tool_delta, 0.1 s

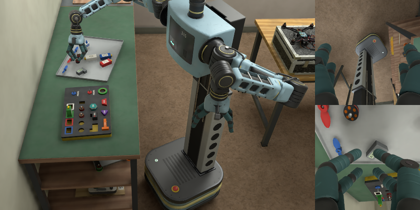R -406 1113 1510, -3 95 -31, 99 -1 -12, 17, tips 19 -17 131, 19 17 131, -19 17 131, -19 -17 131. L 222 872 814, 0 100 0, -99 0 15, 112, tips 19 66 131, 19 -66 131, -19 -66 131, -19 66 131. Base. Camera 2046, 2 70 72, 100 -3 0

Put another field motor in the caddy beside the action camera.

R547474505502497502501t500501500i500500501m500500500r500500500 L500500500
